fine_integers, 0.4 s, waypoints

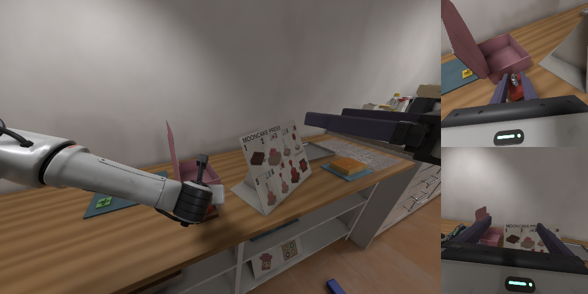R 453 -255 385, 90 43 -7, 43 -90 -4, 128. L 574 32 97, 80 -1 -60, -1 -100 -1, 32. Base. Camera 162 -5 456, 91 -5 -42, -6 -100 0
45304,-25505,38539,-20403,-4265,-18894,12800,57381,3229,9718,28122,-202,13984,3189,0,0,0

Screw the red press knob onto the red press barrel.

45314,-25502,38543,-20403,-4264,-18892,12800,57381,3229,9718,28121,-203,13988,4775,0,-1,0
